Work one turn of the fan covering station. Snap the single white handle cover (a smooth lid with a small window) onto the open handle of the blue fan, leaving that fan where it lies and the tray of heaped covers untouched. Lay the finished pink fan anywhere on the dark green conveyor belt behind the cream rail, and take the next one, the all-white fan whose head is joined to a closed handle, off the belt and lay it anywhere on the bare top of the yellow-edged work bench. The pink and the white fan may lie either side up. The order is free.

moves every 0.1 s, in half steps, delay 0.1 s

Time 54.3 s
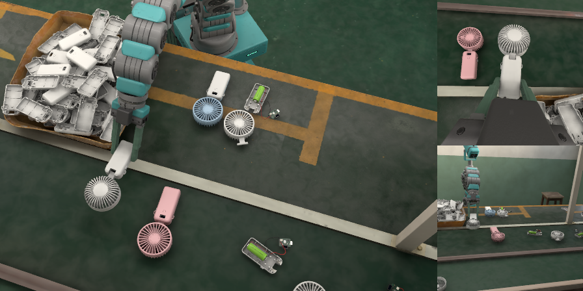C563 R439772386478582447407500538043e467722482

R545496567501498497500
R545500567501496497500
R545500562
R542502561
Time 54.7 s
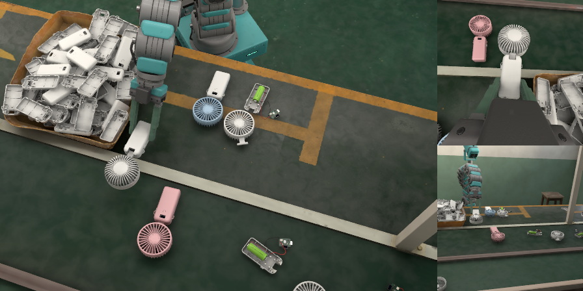C563 R449772399479581446407500536043e467717498

R540500562502498499500
R538498566
R533498571504498498500
R528500573
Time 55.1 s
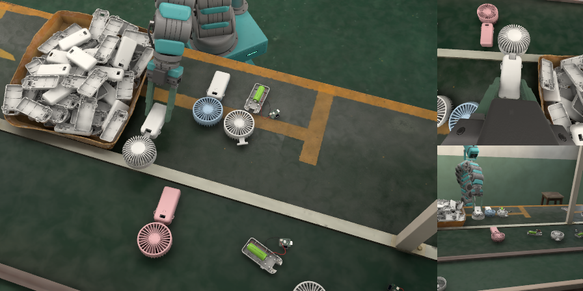C563 R458772414479582446406500535043e470713512

R526502574501498497500e493496572
R522500575501498497500
R518500576502496499500
R516500576
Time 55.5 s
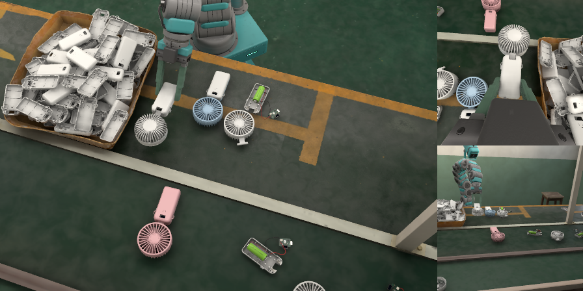C563 R463772430480581445406500534043e470712529

R516506576
R515514569
R516530559504498498500
R516546546504496498500
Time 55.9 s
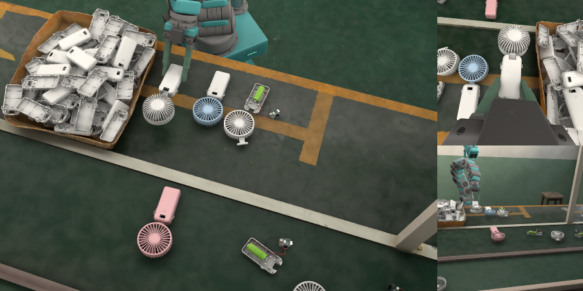C563 R467776446481582445406500533043e471713543

R510550527
R504546512
R502534504
R500522504
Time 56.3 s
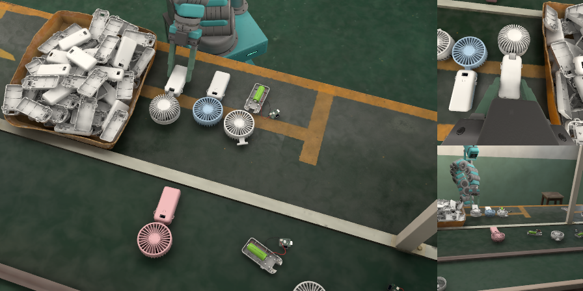C563 R468786449482582446405500532043e472716546

R499510503
hold
hold
R501498497
hold
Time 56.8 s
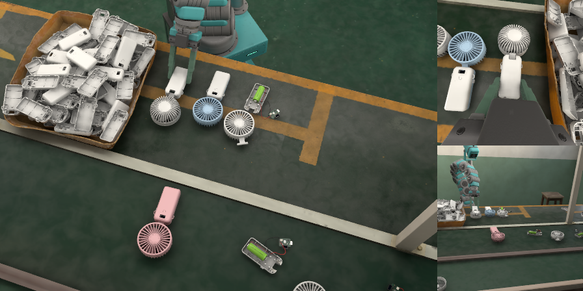C563 R468787450482582446405500532043e472717546

R499504498
R499508498
R498506496
R498506496
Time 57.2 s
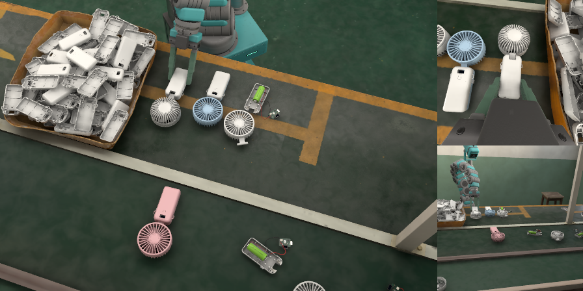C563 R468789449482582446405500532043e472717546

R499506498
R499506498
R499506498
R500506500
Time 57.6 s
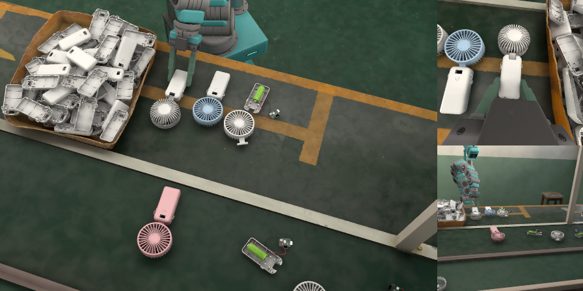C563 R468790449482582446405500532043e472717545

R499504503
R499504503
R500506500
R500506500
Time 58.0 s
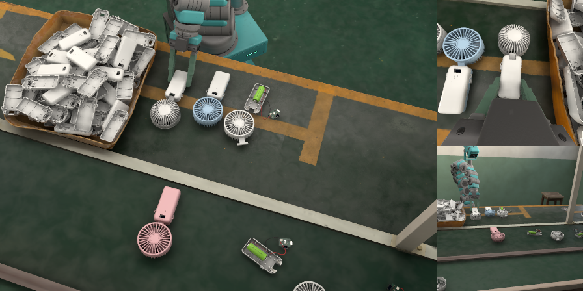C563 R468791449482582446405500532043e472718545

R500504500
R500506500
R500508500
R499508498
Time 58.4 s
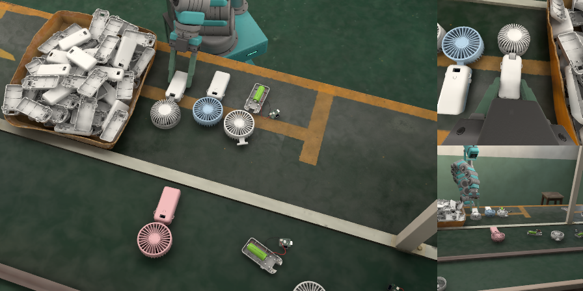C563 R468792450482582445405500532043e473718546

hold
R499500498500500500500
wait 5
R501500497502500499527
hold
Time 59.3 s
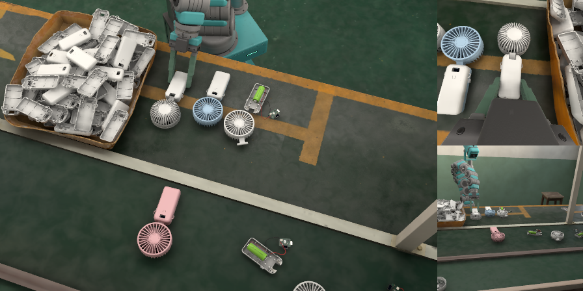C563 R468792450482582445405500532043e473718545

hold
hold
hold
hold
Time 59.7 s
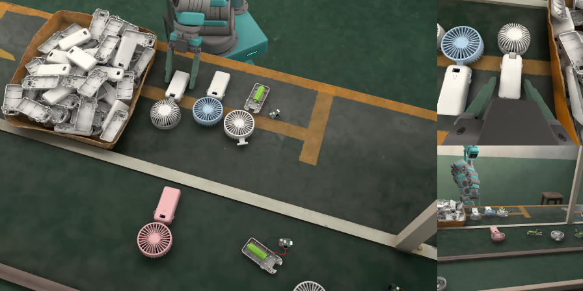C563 R468792449482582446405500532070e473718545

hold
hold
hold
hold
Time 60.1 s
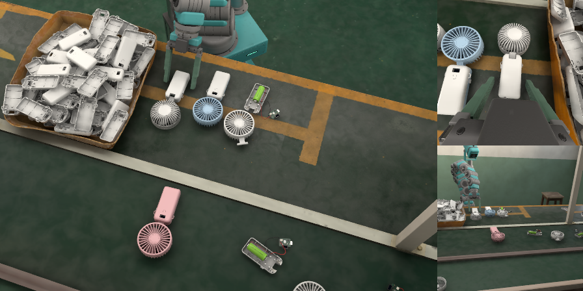C563 R468792449482582446405500532070e473718545

hold
hold
R500498500
R500492504
R500482509
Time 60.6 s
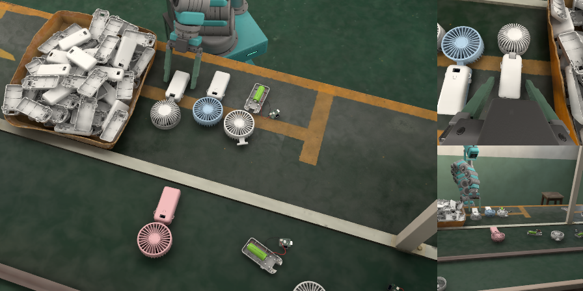C563 R468791450482582446405500532070e473718546

R502468512
R504454516
R509442520
R508438523
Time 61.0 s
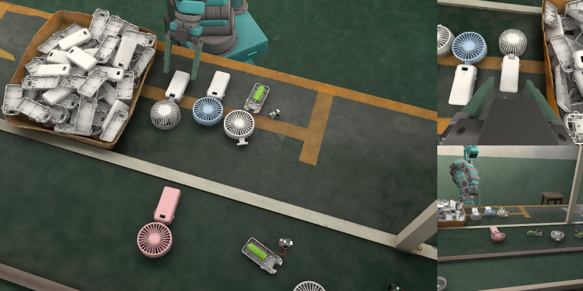C563 R469781454482582446405500531070e472716551

R510436522
R509440520
R509448518
R505464513
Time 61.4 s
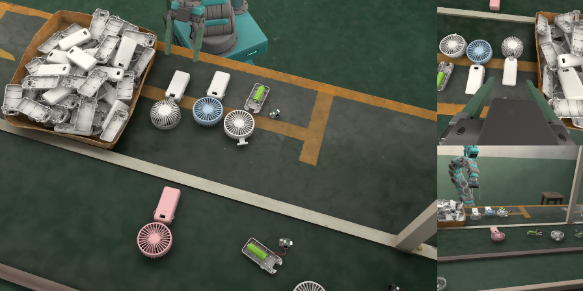C563 R471769459482582446405500531070e472712556

R503478505
R501490502
hold
hold
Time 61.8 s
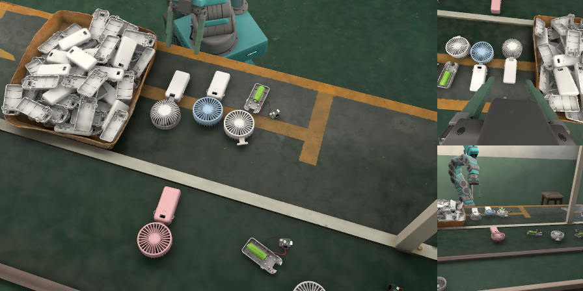C563 R471765460482582446405500532070e472711557

hold
hold
hold
R498502496
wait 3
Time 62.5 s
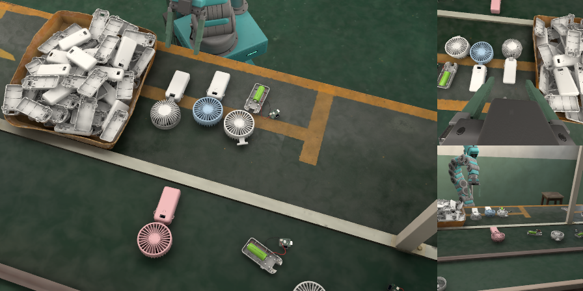C563 R471766460482582446405500532070e472711557

hold
hold
R499500498
hold
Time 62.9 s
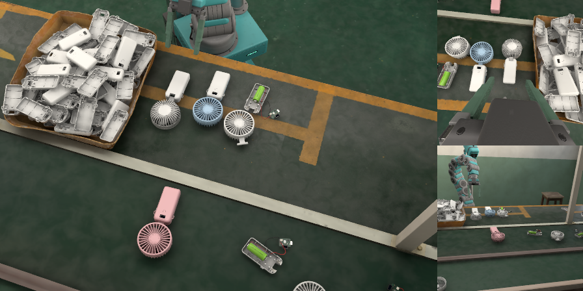C563 R471766460482582446405500532070e472711557

hold
hold
hold
hold
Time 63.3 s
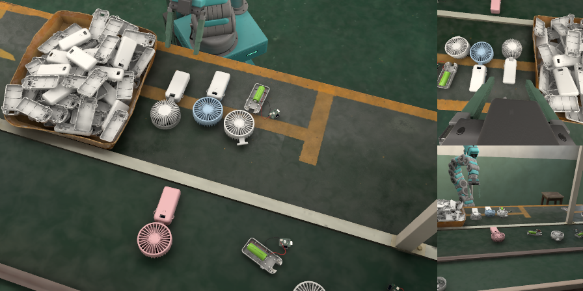C563 R471766460482582446405500532070e472711557

done
